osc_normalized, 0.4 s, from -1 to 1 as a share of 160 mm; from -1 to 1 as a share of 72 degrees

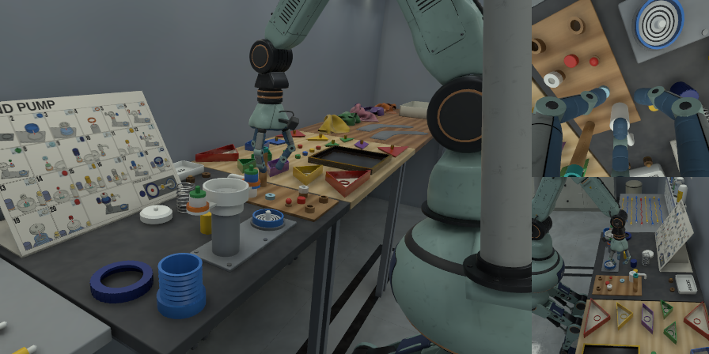R 386 -55 116, -1 0 -100, 79 61 -1, 37, tips 0 -27 146, 23 13 146, -23 13 147. Base. Camera -79 701 376, 50 -81 -31, -84 -54 4

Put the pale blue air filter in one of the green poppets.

[0.093, -0.240, -0.338, 0.002, -0.002, -0.087, 0.47, 0.000, 0.000, 0.000, 0.000, 0.000, 0.000, 0.000, 0.000, 0.000, 0.000, 0.000, 0.000]
